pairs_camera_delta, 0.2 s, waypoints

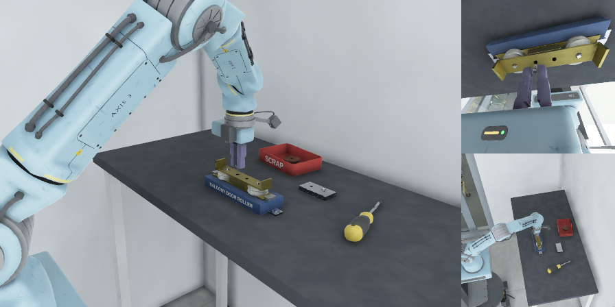R 20 21 941, 0 94 34, 65 26 -72, 10. Base. Camera 412, 1 -94 -33

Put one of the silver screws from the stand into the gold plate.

position x=-1 y=+5 z=+1 grip=-10 | base forward=+0 left=+0 turn_left=+0.0
